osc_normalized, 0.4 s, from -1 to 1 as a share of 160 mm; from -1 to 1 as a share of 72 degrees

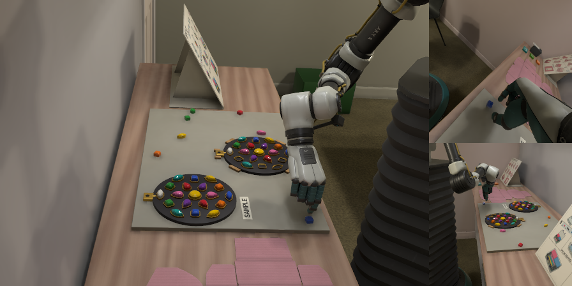R 319 -248 861, 0 0 -100, 69 72 0, 15, tips 15 26 125, 15 68 126, 6 44 74, -10 40 66, -21 39 59. Base. Camera 1217 31 1510, -75 -45 -49, -55 83 6

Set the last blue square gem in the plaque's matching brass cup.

[0.003, 0.027, -0.019, 0.003, 0.001, -0.004, 0.69, 0.000, 0.000, 0.000, 0.000, 0.000, 0.000, 0.000, 0.000, 0.000, 0.000, 0.000, 0.000, 0.000, 0.000, 0.000, 0.000, 0.000, 0.000]
